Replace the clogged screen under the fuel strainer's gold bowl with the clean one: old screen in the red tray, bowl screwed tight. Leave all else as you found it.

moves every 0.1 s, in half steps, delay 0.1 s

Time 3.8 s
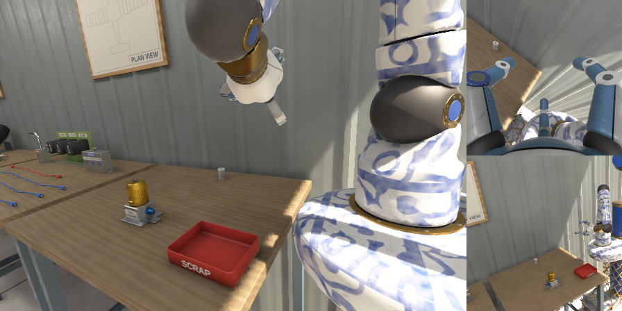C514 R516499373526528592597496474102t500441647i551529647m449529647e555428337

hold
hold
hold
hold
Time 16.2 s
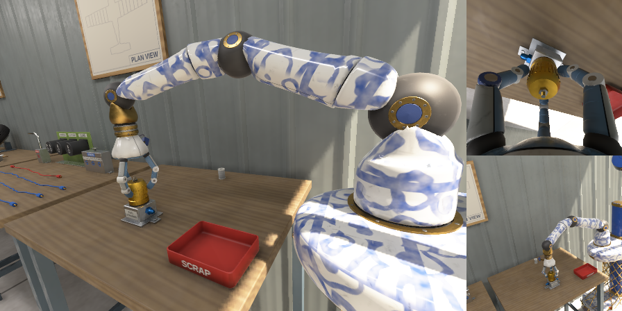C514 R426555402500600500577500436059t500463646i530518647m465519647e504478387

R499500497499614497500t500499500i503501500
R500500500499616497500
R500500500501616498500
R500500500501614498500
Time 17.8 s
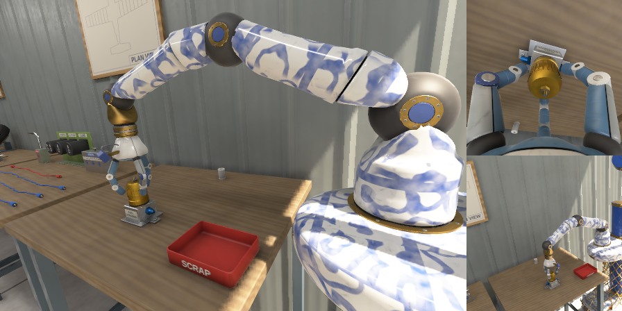C514 R426555402500600500435500576064t500461646i534520647m465520647e499473374

R500498500501614498500
R502498501501614498500
R498500499500614500500
R500500500502616501500
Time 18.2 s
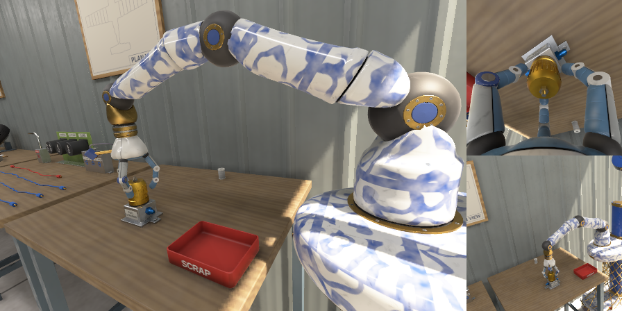C514 R426555402500600500513500599063t500461646i534520647m465520647e498474370

R500500500501614498500
R500500500501614498500
R500500500500614500500
R501500498500616500500
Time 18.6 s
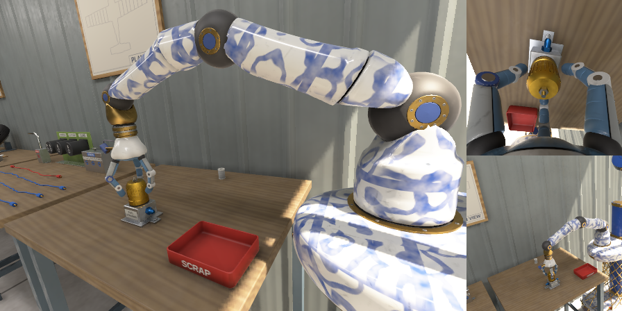C514 R426555402500600500582500557064t500461646i534520647m465520647e496474366

R502500501501614498500
R500500500501604498500
R500498500503590499500
R501498498502556501500
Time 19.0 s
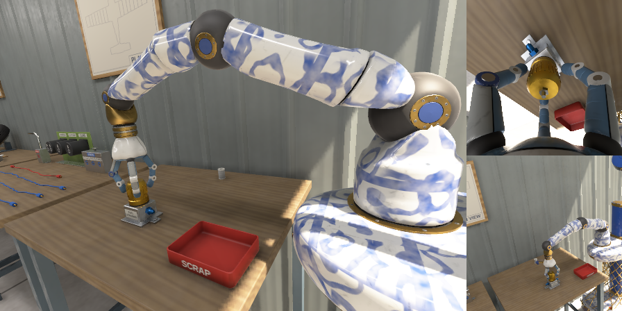C514 R426555402500600500599500483063t500461646i534520647m465520647e495475363

hold
hold
hold
R500500500t500505500i496498500m505498500
hold
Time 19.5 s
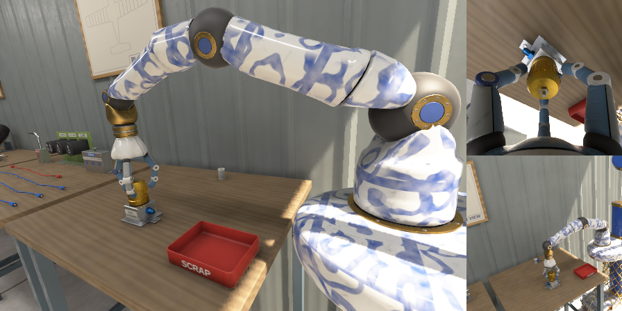C514 R426555402500600500594500467063t500461646i534520647m465520647e494475362

Rt500505500i496497500m505497500
Rt500505500i496497500m505497500
Rt500502500i496497500m505497500
Rt500499500i496498500m501500500
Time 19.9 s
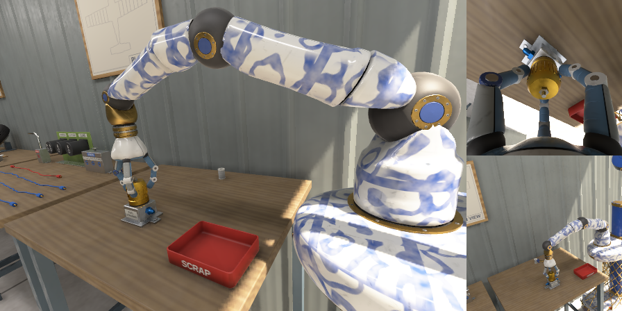C514 R426555402500600500594500467053t500466647i530517647m470517647e494475362

Rt500507498i493496498m508495497
Rt500521493i477487490m524486489
Rt500532486i464480478m537478477
Rt500535482i461477473m540477472
R502498501500486500500t500534483
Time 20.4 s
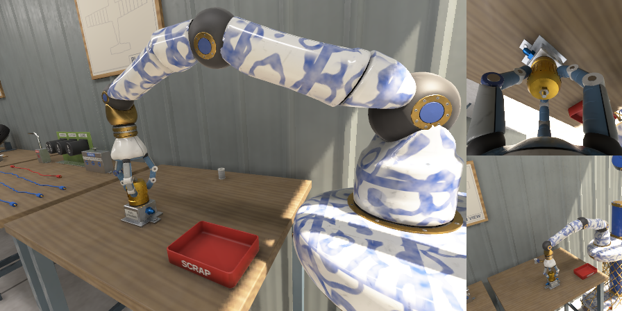C514 R426555402500600500594500467047t500468646i527516646m473516646e494475362

R502498501500460500500t500533483m539477473
R502498501498432499500
R502498501498410499500
R502498501500396500500
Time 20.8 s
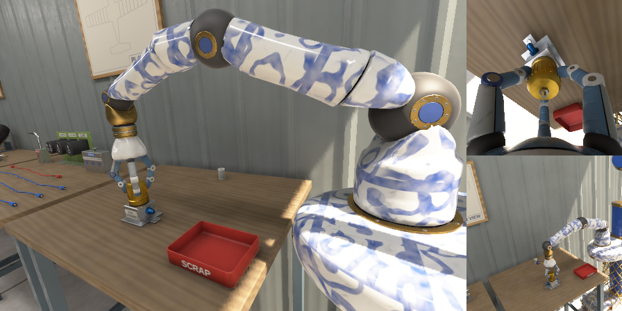C514 R426555402500600500600500501047t500469646i527516646m473516646e495475363

R502498501500390500500
R502498501500392500500
R502498501499392502500
R502498501499390502500
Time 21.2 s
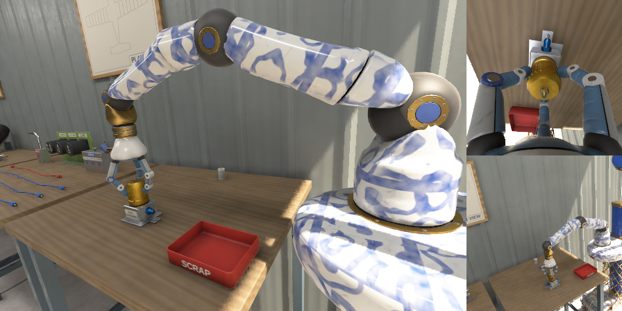C514 R426555402500600500571500571047t500469646i527516646m473516646e496474366

R502498501500392500500
R502496501500392500500
R502496501498392499500
R502498501498390499500
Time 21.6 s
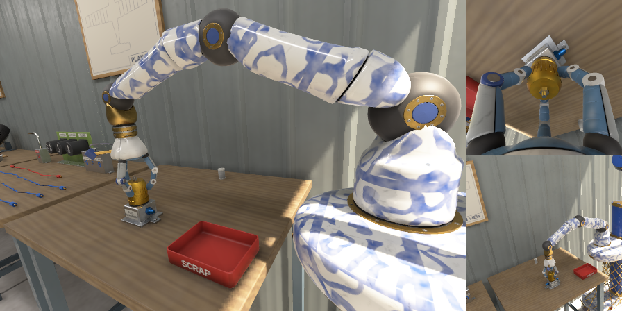C514 R426555402500600500500500600047t500469646i527516646m473516646e498473369

R502498501499390502500
R502496501499392502500
R502496501500392500500i462475474
R500496500500392500500
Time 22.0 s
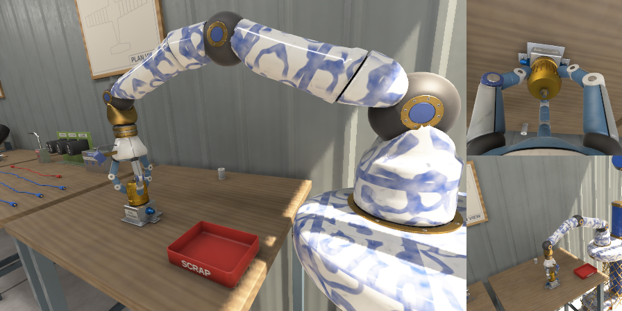C514 R426555402500600500430500571047t500469646i527516646m473516646e499473373

R502496501499392502500
R502496501499392502500
R500496500500392500500
R500496500500390500500
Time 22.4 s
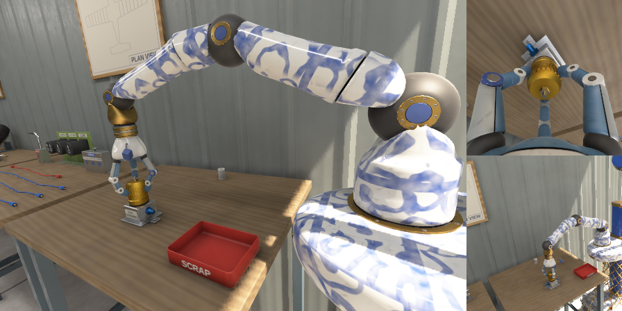C514 R426555402500600500400500501047t500469646i527516646m474516646e500473376

R502496501500390500500
R502496501499392502500
R502496501499392502500
R503496499500392500500
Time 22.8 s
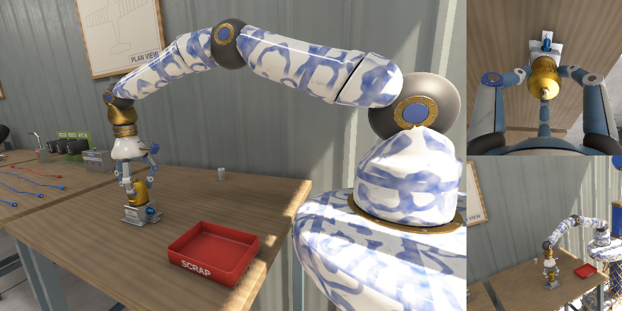C514 R426555402500600500428500430047t500469646i527516646m474516646e502474380

R501496498500390500500
R500496500500392500500e509510520
R502496501499392502500
R502496501499392502500
